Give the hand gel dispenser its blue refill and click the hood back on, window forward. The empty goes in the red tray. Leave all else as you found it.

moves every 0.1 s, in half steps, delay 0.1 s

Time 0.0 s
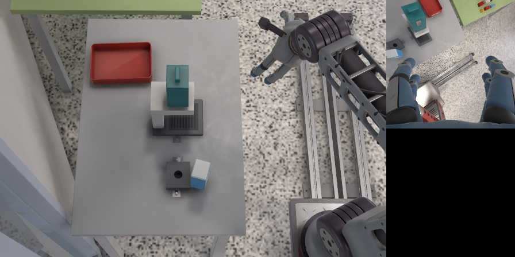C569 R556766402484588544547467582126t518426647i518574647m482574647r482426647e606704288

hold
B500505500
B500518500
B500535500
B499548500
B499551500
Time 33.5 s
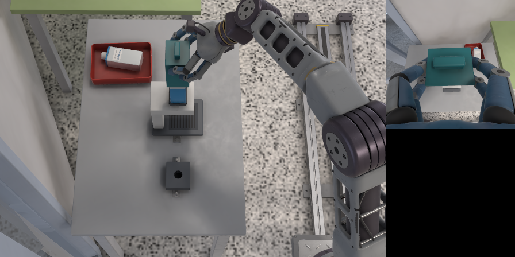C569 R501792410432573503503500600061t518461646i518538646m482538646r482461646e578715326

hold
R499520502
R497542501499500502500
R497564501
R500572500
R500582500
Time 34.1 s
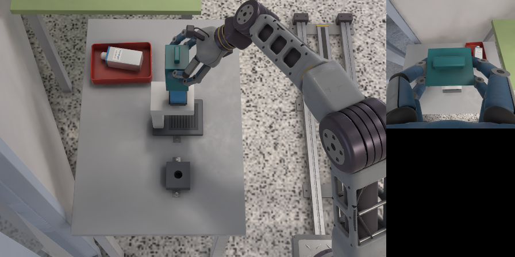C569 R501799410431573502503500600061t518461646i518538646m482538646r482461646e577717329

R500578500
R500570500
R500560500
R500546500
R500532500
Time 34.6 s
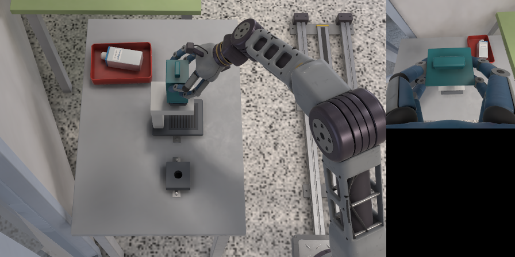C569 R501817411431573502503500600061t518461646i518538646m482538646r482461646e574721335

R501524498
R500524500
R500524500
R500530500
R500532500
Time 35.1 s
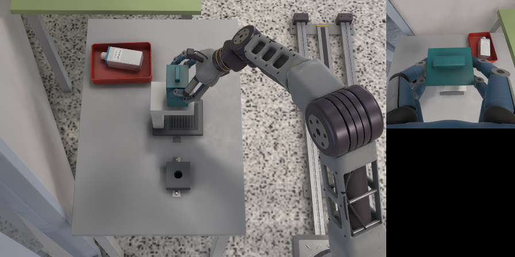C569 R501823411431572502503500600061t519461646i518538646m482538646r482461646e573723338

R500528500
R500518500
R499506497
R498498499
R500492500
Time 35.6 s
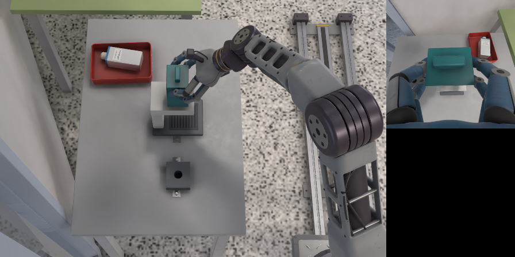C569 R501823411431572502503500600061t519461646i518538646m482538646r482461646e573723338

R500492500
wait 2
R500496500t500522495i500467491m500467491r500533491
R500498500t501500500i500499500m500499500r500501500
Rt500499500i500500501m500500501r500500501
Ri500501500m500501500r500500501
R500498500t499500500r500501500
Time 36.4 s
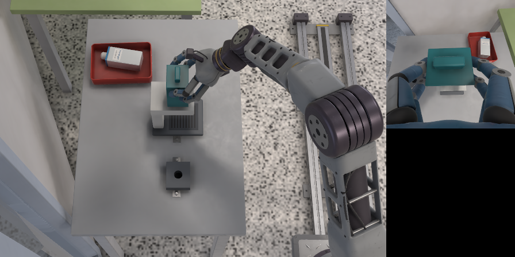C569 R501823411431573502503500600065t519458646i518540646m482540646r482459646e573723337

R504496500r500500499
R518476499t500496500i500504500m500504500r500496499
R534452498t501492500i500509500m500509500r500492500
R551426499t501489500i500513500m500512500r500490500
R562414499t500490500i500512500m500512500r500490500
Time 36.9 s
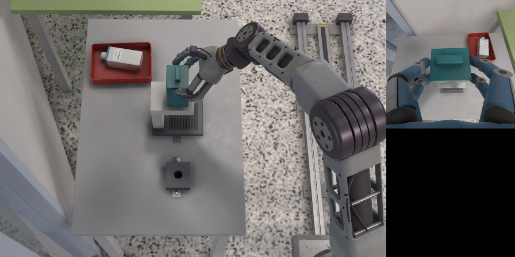C569 R504818410431573502503500600074t518454646i518544646m482544646r482455646e576721335

R566408499t500490500i500511500m500511500r500490500
R562414499t500490500i500510500m500510500r500489500
R550430501t500489500i500510500m500510500r500489500
R538446499t500489500i500511500m500511500r500489500
R521470498i500508500m500509500r500492500
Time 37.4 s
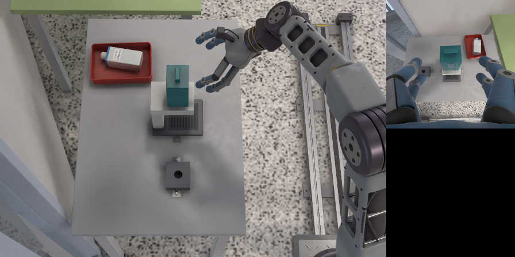C569 R519797410431573503504500600109t518437646i518562647m482562647r482438647e585713325

hold
Rm500501500
hold
hold
hold
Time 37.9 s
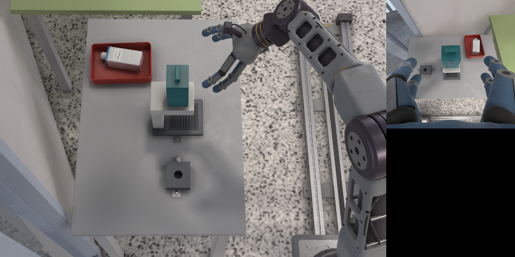C569 R521793410431573502503500600125t518429646i518570647m482570647r482430647e586712323

hold
hold
hold
hold
hold
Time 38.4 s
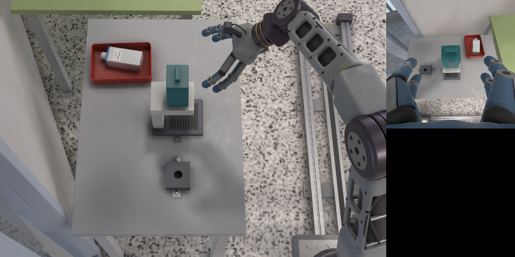C569 R521793410431573502503500600125t518429646i518570647m482570647r482430647e586712323

done
